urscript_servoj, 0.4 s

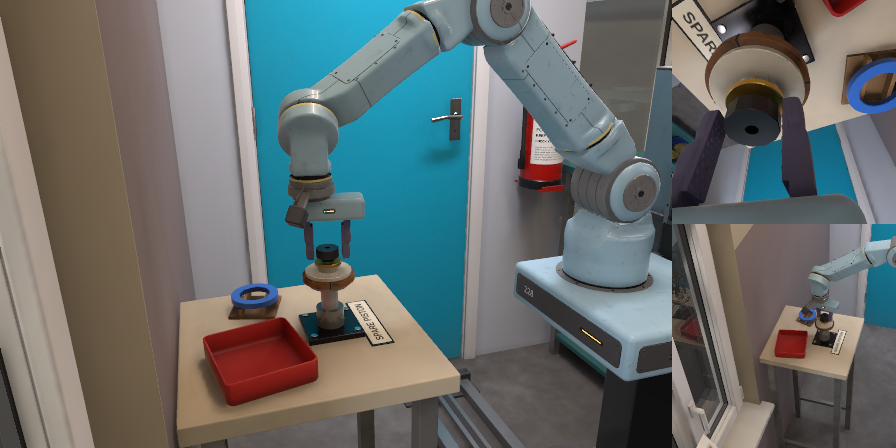R joints -1 37 3 87 -21 66 90, 625 35 136, 0 0 -100, 98 -21 0, 43. Torso joints 513. Camera 774 805 442, -22 -92 -32, -97 25 -4
servoj([-0.0253, 0.6442, 0.0597, 1.5152, -0.3615, 1.1495, 1.5661])
rq_move(104)
set_torso([0.513])

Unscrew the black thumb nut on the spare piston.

servoj([-0.1767, 0.6225, -0.2081, 1.5722, -0.1615, 1.1222, 2.3516])
